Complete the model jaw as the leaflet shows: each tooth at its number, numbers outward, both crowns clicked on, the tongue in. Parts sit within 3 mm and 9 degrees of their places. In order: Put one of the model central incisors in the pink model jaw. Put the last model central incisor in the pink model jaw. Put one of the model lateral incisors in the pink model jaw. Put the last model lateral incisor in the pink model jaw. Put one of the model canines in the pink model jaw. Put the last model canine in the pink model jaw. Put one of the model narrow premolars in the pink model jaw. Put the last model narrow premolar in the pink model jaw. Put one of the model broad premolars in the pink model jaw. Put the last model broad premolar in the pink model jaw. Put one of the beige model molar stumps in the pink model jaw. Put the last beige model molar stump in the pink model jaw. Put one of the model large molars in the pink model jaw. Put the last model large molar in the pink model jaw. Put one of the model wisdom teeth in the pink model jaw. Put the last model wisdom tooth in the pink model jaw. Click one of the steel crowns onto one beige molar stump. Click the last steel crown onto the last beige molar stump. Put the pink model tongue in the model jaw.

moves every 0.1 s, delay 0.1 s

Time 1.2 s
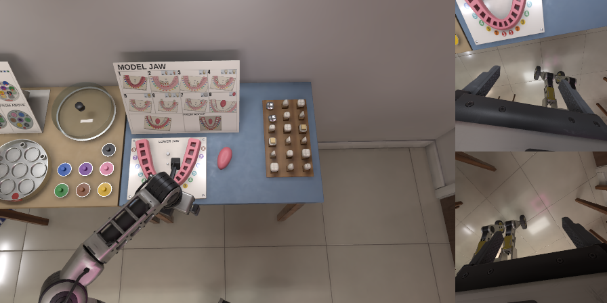C572 R631752203500600500592500461110e632698131 L461745288500600500592500461110e415685233

hold
B501500504
B502500515
B505500529
R499500501 L499500500 B507500543
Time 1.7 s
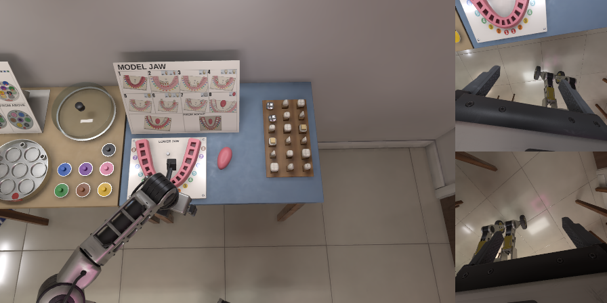C572 R629752207500600500593500464110e632698133 L457745287500600500593500464110e413685231

B509501554
L499500500 B511501563
R499499501 B512501569
L499501500 B512500572
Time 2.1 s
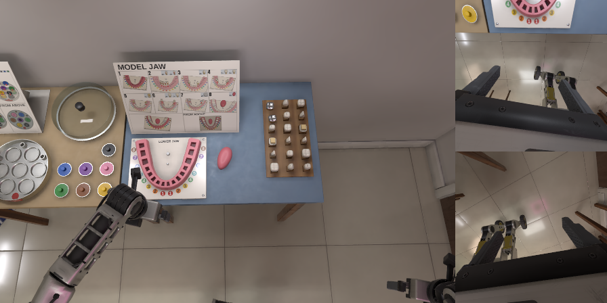C572 R620752232500600500598500481110e636698157 L436745280500600500598500481110e404685219

B512500571
B511501567
B510501560
B508501550
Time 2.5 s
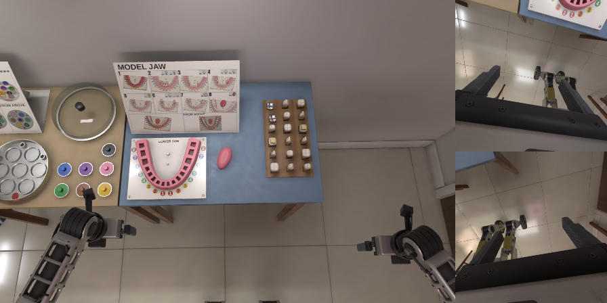C572 R603752259500600500600500502110e634697190 L413746267500600500600500502110e394686200

L501499500 B506500538
R501501499 B504500525
B502500512
R502500499 L501500501 B506500509
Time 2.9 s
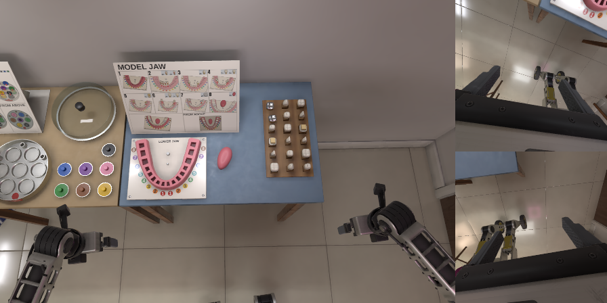C572 R592752270500600500599500513110e630698208 L403745259500600500599500513110e391686189

B515500518
R500500502 B526501533
R498501503 B536502547
L498501500 B544502558
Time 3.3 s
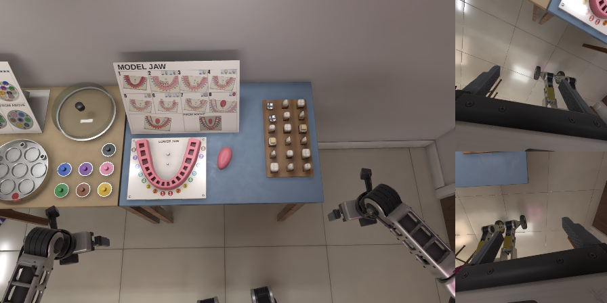C572 R584752284500600500598500520110e627698220 L396745259500600500598500520110e389685188

B550502565
R499500501 B553503570
B554504571
L499501499 B553504570
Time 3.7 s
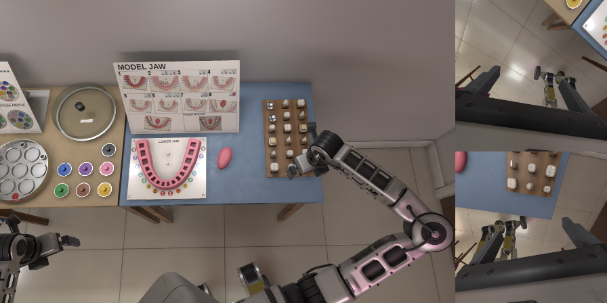C572 R554752319500600500592500539110e610698263 L375745256500600500592500539110e383685185

B549503565
B543502557
R501500499 B534502546
L501499500 B525501533
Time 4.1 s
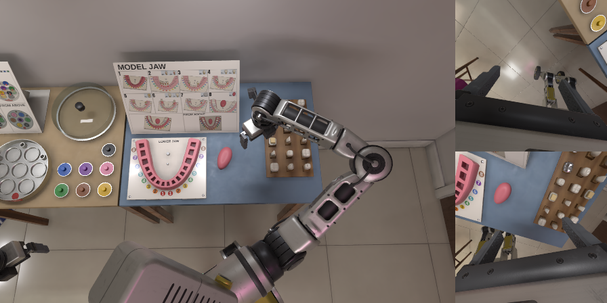C572 R520752345500600500583500556110e584697303 L356746249500600500583500556110e377686180

B514501519
R502500499
R503499499 L501499500
R502499499
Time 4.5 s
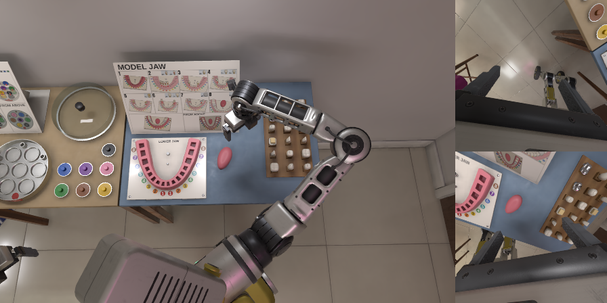C572 R511752350500600500580500560110e573698314 L351745247500600500580500560110e375685179

hold
hold
hold
hold
R506500508500501500460
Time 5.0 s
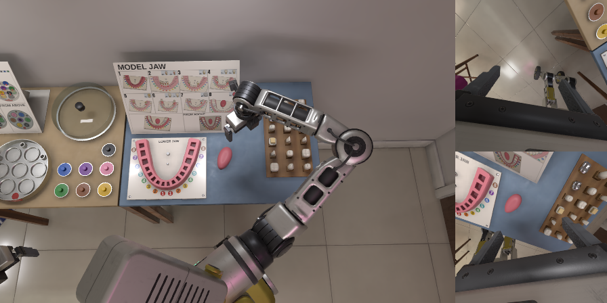C572 R511752349500600500580500560110e574698314 L351745247500600500580500560110e375685179

R513501519500503500460
R523506533500506500460
R532514544500508500460
R540527548500511500464
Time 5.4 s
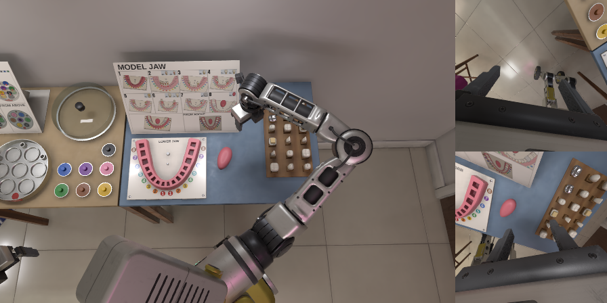C572 R517753358500600500583500556068e575700314 L351745247500600500580500560110e375685179

R546540547500513500500
R553551540501515500500
R556554530501516499500
R548542511501514499500
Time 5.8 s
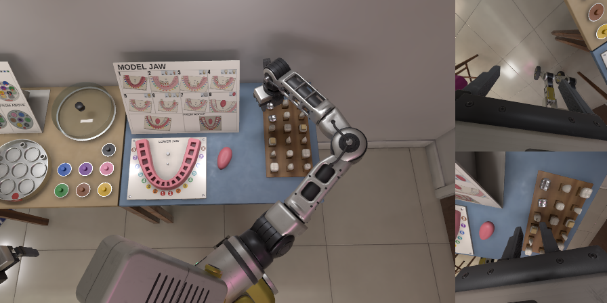C572 R537769377499600499592501539032e575707316 L351745247500600500580500560110e375685179

R537528496501511500500
R528522489501510500500e521567481
R526522486500510500500e513569480
R527518477500511499500
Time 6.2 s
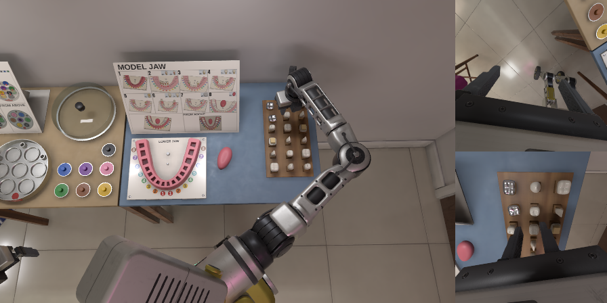C572 R554783378499600500598501522032e583727311 L351745247500600500580500560110e375685179

R526510468500510499500
R525506463500510499500e510536464
R521504464500509499500e512519465
R516501469500507499500e513506469
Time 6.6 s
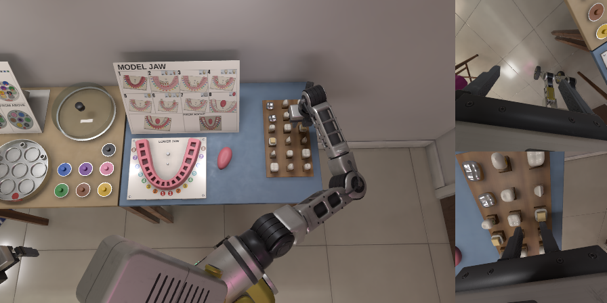C572 R566789365499600500600501507032e587749298 L351745247500600500580500560110e375685179

R509499480e509498482
R503499492e505495493
hold
hold
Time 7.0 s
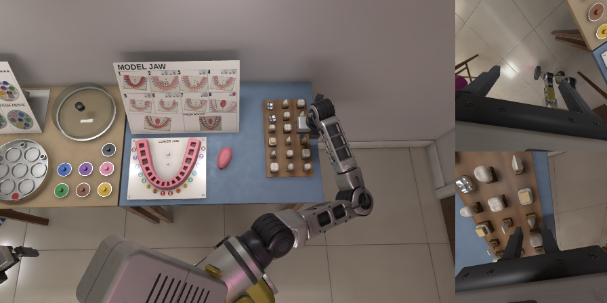C572 R570789356500600500600500500032e591750288 L351745247500600500580500560110e375685179

hold
R500512500500501500500e503494498
R500524499e504494495
R501526499e502499496
